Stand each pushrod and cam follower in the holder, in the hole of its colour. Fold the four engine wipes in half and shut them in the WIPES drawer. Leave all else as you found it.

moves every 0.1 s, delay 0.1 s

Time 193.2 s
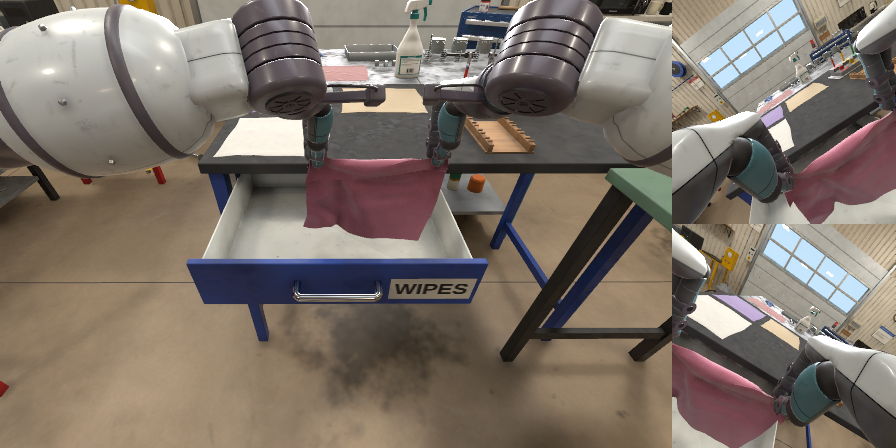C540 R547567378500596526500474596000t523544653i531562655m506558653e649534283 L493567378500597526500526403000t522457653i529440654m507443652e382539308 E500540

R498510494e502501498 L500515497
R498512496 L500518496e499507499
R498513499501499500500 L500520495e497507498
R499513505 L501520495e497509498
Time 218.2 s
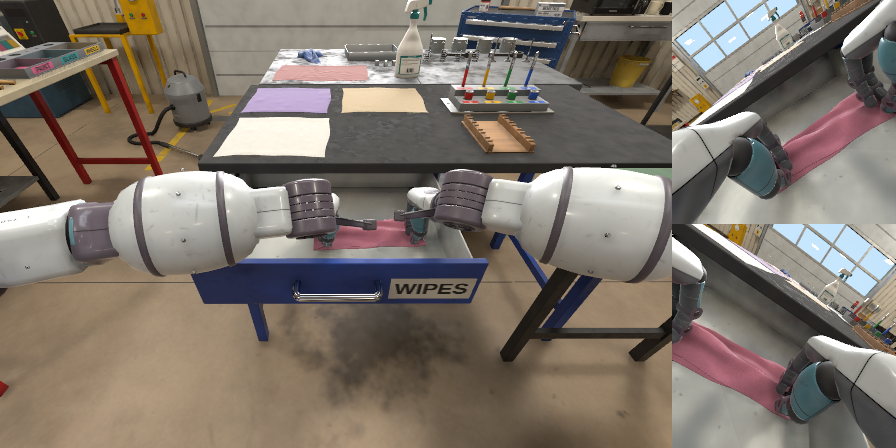C540 R547625388500599516500484599005t522545653i530570655m506570654e643556289 L496625384500599516501516401000t522448651i530434653m506433653e388566308 E500540

R500499500 Lt500500501i499500500m500499500
Lt501493498i500504499m500502499
Lt501492497i500505498
Lt501494498i500504499m500502500
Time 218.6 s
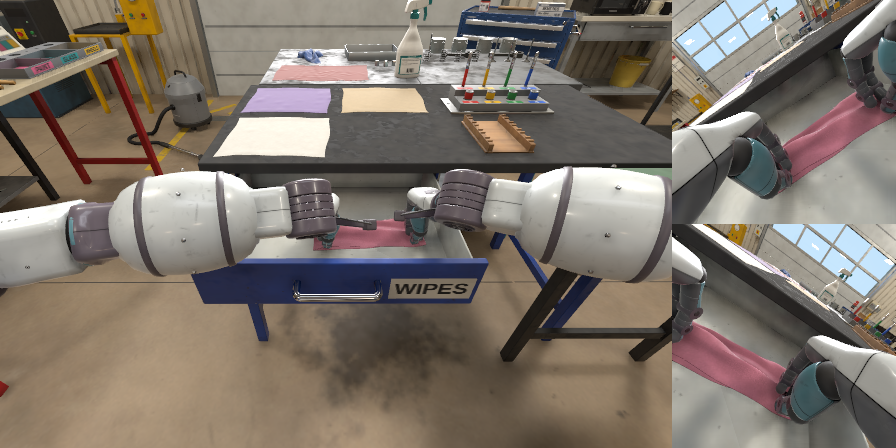C540 R547625388500599516500484599005t522545653i530570655m506570654e643556289 L496625384500599516501516401000t522450652i529432653m506431653e388566308 E500540

Lt499506502i500497501m500498501
Lt499508502i500496501m500497501
R500501500t500498500i500502500m500502500 L500501501i500495501m500496501
R500503500 L500503503
R500504500 L500504504
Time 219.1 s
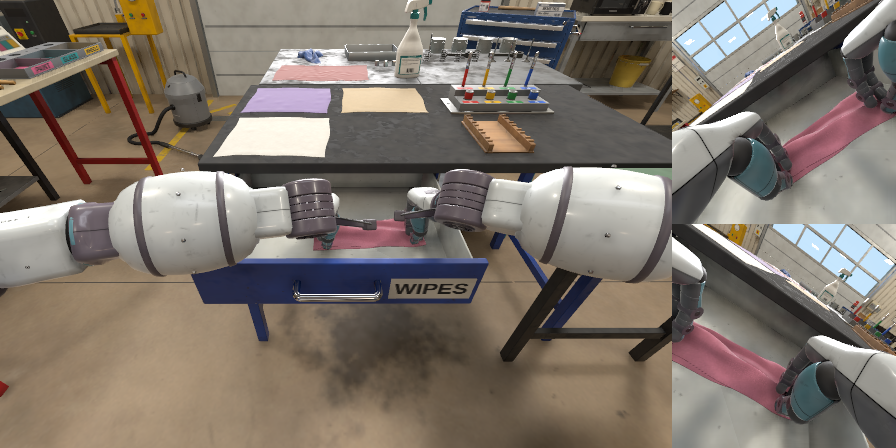C540 R547625388500599516500484599005t522545653i530571655m506571654e643556289 L496625384500599516501516401005t521454653i530429654m506429654e388566308 E500540

R500505501 L500504504
R500504501 L500504503t501501500
hold
L500503501t501502501
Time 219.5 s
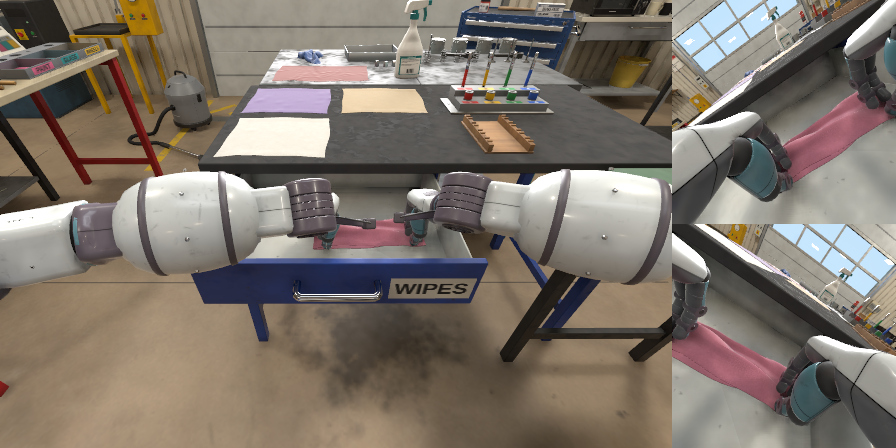C540 R547626389500599516500484599008t521544653i530572655m506572654e643557289 L496626386500599516501516401007t521455653i530428654m506428654e388566308 E500540

Rt500499500
Rm500501500 Lt501503501
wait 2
R500502500 L500502501t501503501
R500499500m500500501 L500499501
R500498502 L500499504t501503501
R500499504 L500499508
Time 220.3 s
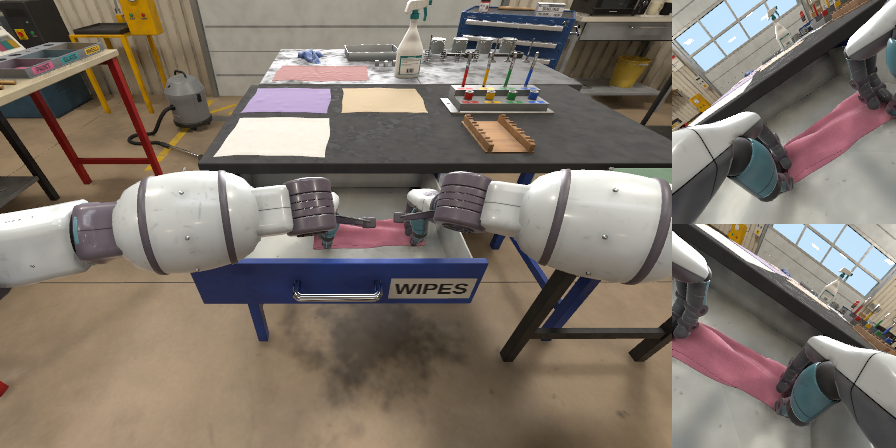C540 R547626388500599515500485599008t521544653i530572655m506573655e643557289 L495625386500599516501516401009t522457654i530428654m506428654e388566308 E500540

R500502504 L500501507
R500504502 L501504504
R500504500m500500499 L501504501t499499499
R501504500
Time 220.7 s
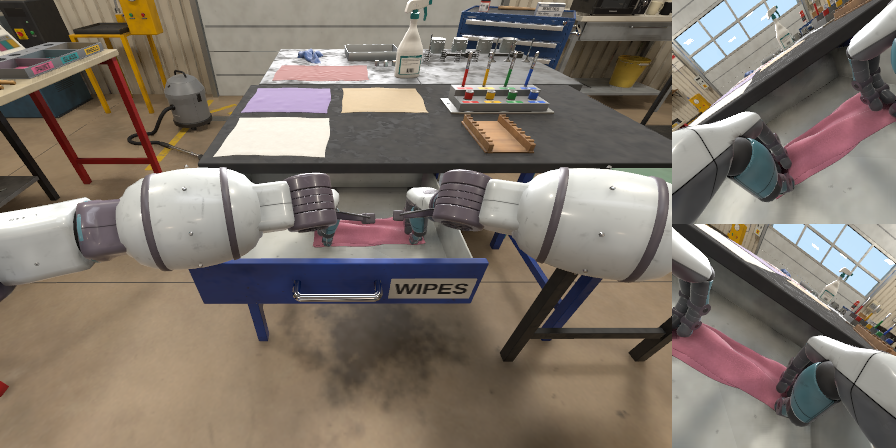C540 R547626390500599516500484599008t521544653i530572655m506572655e642557290 L496626389500599516501516401009t522458654i530428654m506428654e389566309 E500540

hold
hold
Rt500498501i500501500m500501500 Li500499500m500498500
R500503502t500494501i500504500m500505500 L500503502t500506501i500495500m500495500
R500503503499500500500t500489501i500508500m500509500 L500503503499500500500t500510501i500492500m500492500
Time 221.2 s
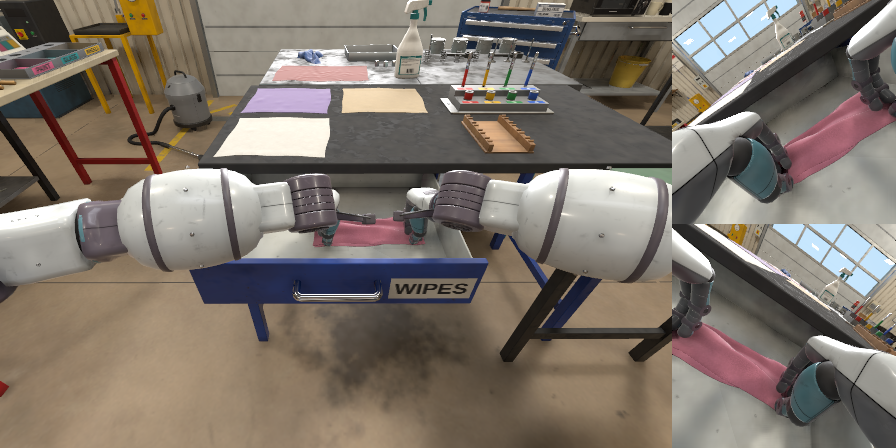C540 R547626390500599516500484599008t521544653i530573655m506573654e642557290 L496626389500599516501516401009t521456653i530427654m506427654e389567309 E500540

R501503504498500500500t500484500i500510500m500514500 L500502504t500515500i500490500m500490500
R501503504t501480500i500511500m500514500 L500502504498500500500t500519500i500489500m500489500
R500503503499500500500t500481500i500508500m500509501 L500503503t500518500
R499503503499500500500t500484500m500502501 L500503503499500500500t500515500
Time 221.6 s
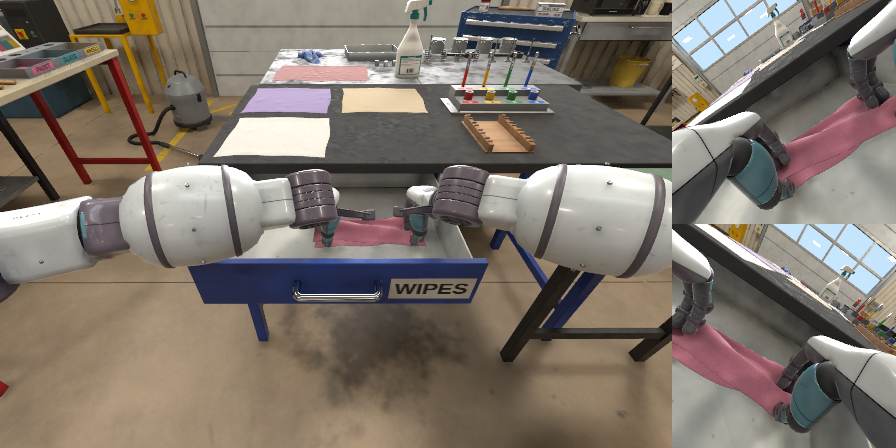C540 R547626391500599514500486599030t521534653i530582655m506586654e642557291 L496626390500599514501514401029t521467652i530417654m506417654e390566309 E500540

R500503503498500500500t500489500 L500503503499500500500
R500503504m500498500 L500502504499500500500
R500502504499500500500t500504500i500497499 L499502504499500500500t501497501i500501500m500501500
R500502504499500500500t501513500i500494499m500498499 L499503503499500500500t501487499i500505499m500503499
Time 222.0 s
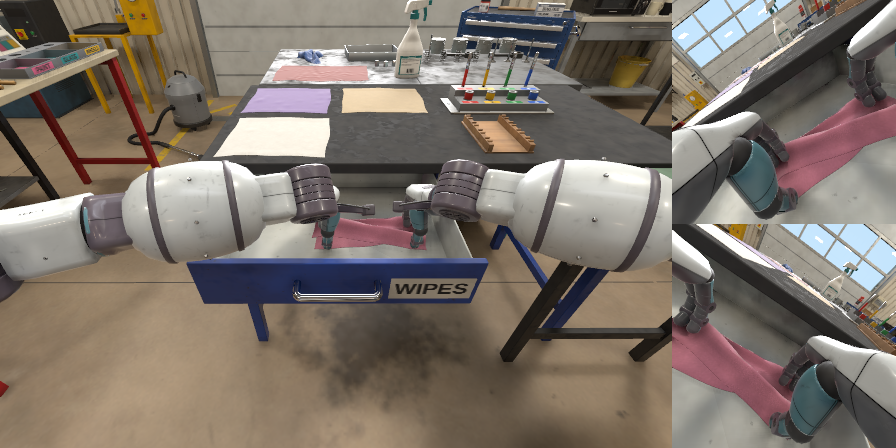C540 R547626392500599511500489599047t521520652i530587655m506588655e641556292 L496625392500599512501512401046t521479652i530413654m506413654e391566310 E500540

Rt501521498i500490498m500496498 L500503502499500500500t501479498i500509498m500505499
Rt502522496i500489497m500495498 L500502501t502477496i500511497m500506498
Rt501514497i500492498m500496499 Lt501487498i500507499m500504499
Rt499490502i500510502m500503501 Lt500497500i500502500
